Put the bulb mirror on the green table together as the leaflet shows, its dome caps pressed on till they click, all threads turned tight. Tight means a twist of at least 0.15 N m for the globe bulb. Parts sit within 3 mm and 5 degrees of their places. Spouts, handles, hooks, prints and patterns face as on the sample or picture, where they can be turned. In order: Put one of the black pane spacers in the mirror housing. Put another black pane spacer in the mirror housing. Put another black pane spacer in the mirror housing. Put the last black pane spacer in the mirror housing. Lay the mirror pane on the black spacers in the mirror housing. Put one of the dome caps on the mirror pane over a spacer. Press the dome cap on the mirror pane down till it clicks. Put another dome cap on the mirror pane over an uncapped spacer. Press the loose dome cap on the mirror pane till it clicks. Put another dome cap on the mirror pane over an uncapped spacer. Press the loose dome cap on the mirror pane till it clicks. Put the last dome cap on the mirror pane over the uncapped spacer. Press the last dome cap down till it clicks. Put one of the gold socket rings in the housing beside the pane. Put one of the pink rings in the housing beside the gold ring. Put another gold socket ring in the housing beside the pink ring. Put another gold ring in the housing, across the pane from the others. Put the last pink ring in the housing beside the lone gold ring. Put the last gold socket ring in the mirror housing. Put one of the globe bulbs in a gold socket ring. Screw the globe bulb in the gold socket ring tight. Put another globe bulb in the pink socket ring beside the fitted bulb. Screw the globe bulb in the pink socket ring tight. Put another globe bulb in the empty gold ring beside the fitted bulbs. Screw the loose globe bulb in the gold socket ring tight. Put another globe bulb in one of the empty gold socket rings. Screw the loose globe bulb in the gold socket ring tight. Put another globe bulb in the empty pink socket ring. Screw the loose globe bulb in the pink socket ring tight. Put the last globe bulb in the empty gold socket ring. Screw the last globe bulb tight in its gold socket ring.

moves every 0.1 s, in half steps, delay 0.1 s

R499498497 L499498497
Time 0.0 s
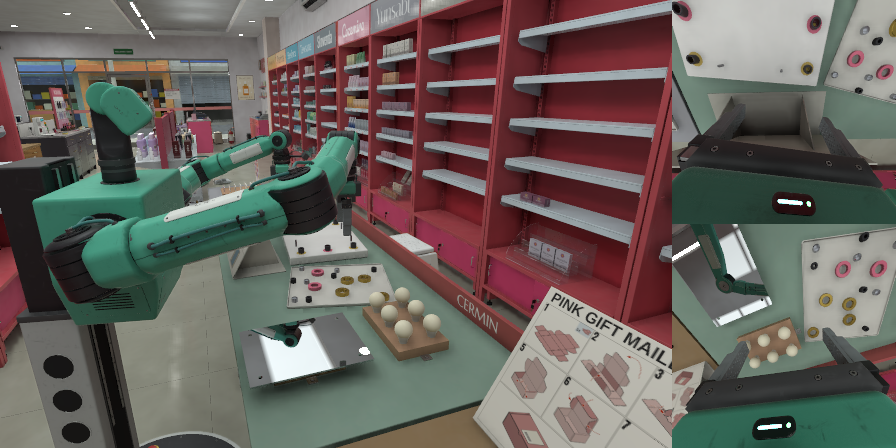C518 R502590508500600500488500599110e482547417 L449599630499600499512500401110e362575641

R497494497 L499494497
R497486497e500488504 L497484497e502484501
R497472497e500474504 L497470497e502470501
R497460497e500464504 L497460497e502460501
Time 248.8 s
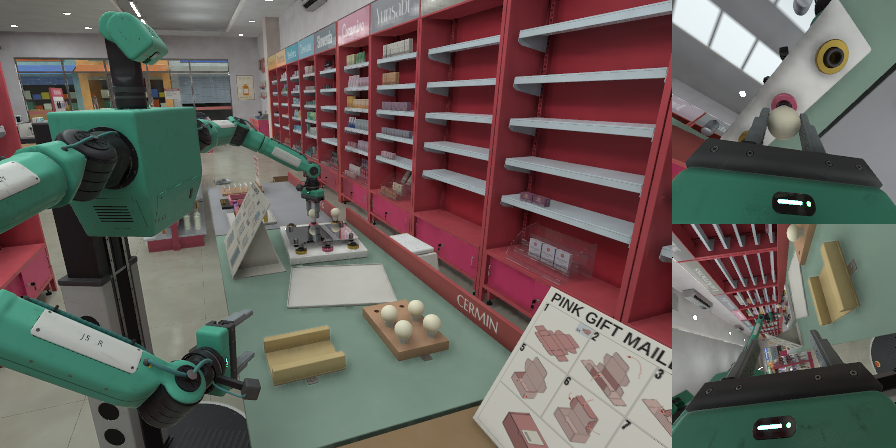C518 R454614422531516594499599483074e370543352 L471639702499600500436500577043e396538675

hold
hold
L500494502500498498511
hold
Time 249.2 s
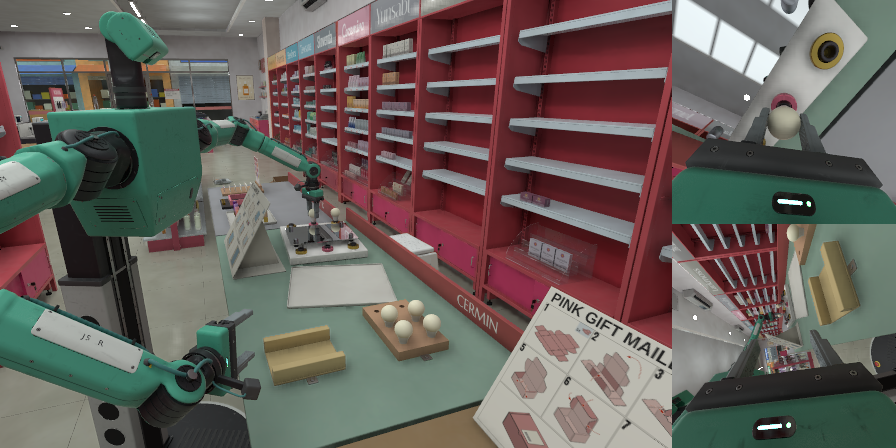C518 R454614422531516594499599483074e370543352 L471639702499600500438500578054e395538675

hold
hold
L498498500500488500500
L498498500500464500500
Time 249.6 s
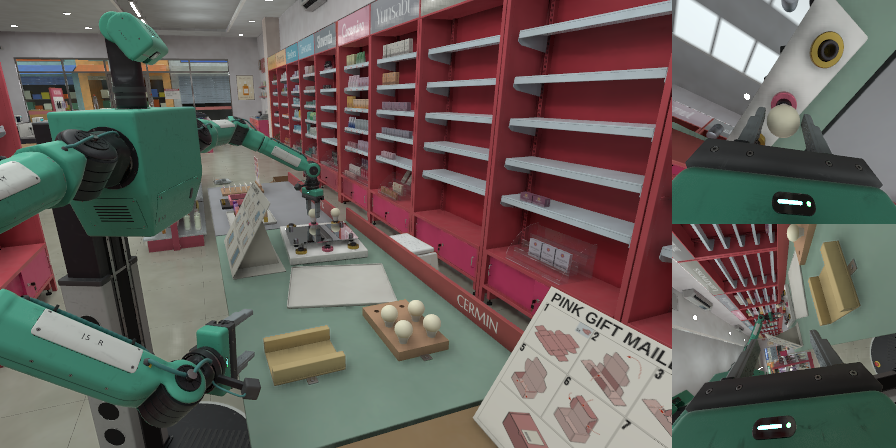C518 R454614422531516594499599483074e370543352 L471639703500600500432500574054e395538675

L498500498500436500500
L498498498500412500500
L498498500500398500500
L498498500500394500500
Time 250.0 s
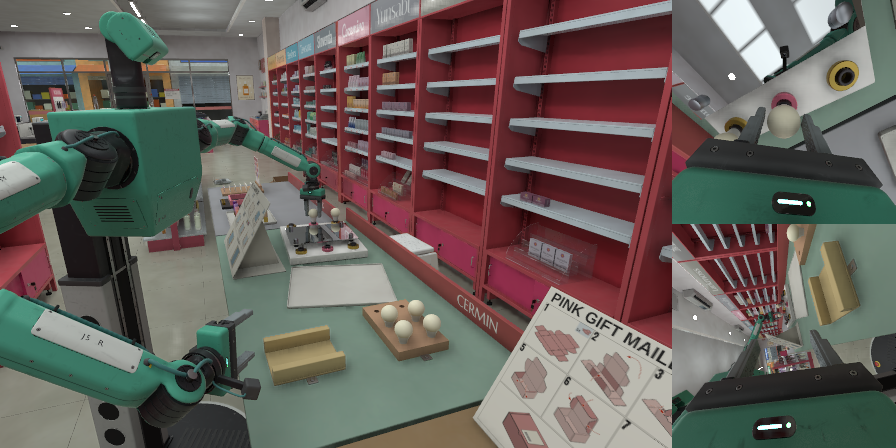C518 R454614422531516594499599483074e370543352 L471639702500600500403500525054e395538675

L498498500500394500500
L498498500500392500500
L498498500498394500500
L498498500498394500500
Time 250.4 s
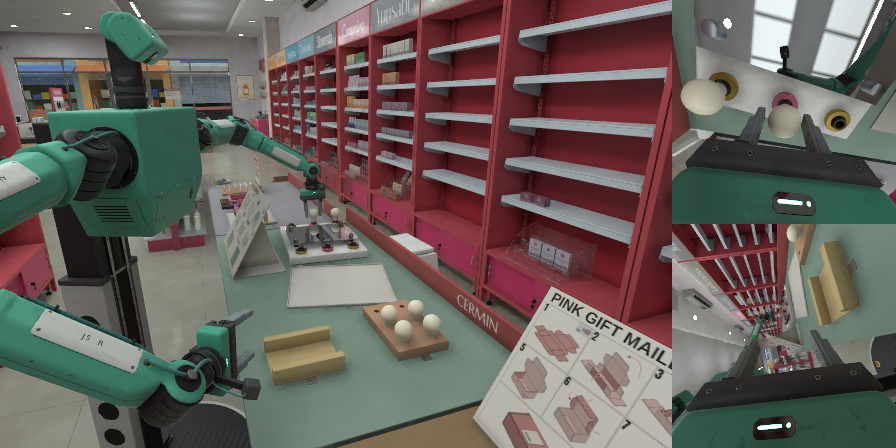C518 R454614422531516594499599483074e370543352 L471639702500600500415500448054e395538675

L498496500500392502500
L498496498500394502500
L498498498500394500500
L498498500500394500500
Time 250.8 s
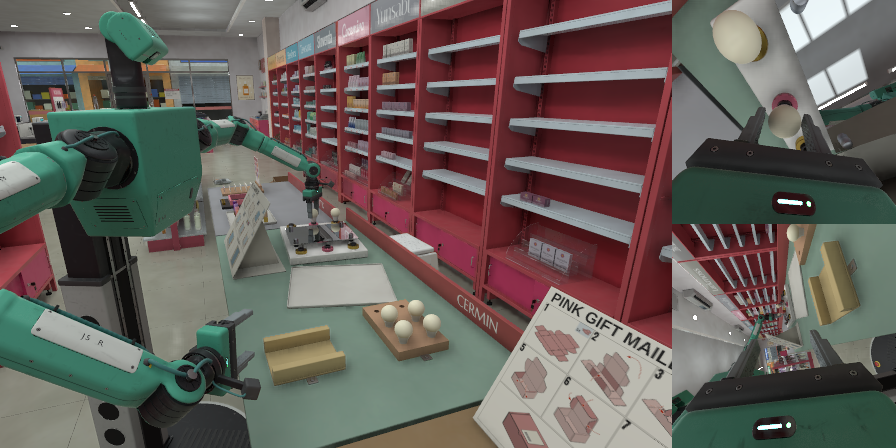C518 R454614422531516594499599483074e370543352 L471639702500600500479500402054e395538675

L498498500500392500500
L498498500500392500500
L498498500498394500500
L498498500498394500500
